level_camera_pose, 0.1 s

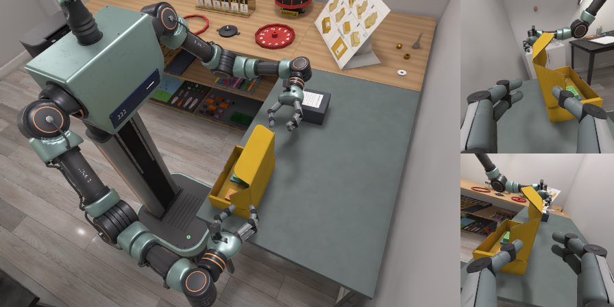R -54 750 345, 41 21 89, 89 -29 -34, 46, tips 0 -32 145, 12 32 146, -12 31 147. L 86 751 652, -40 21 -89, -85 29 44, 46, tips 0 32 146, 12 -32 146, -12 -31 146. Base. Camera 1764, -9 81 58, 99 11 0
R487688336541521589589471466046t500500500i500500500m500500500 L522688413460521411415529544046t500500500i500500500m500500500 B500500500

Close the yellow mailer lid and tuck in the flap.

R487687335539521590590468469046 L523687413459522412417532546046
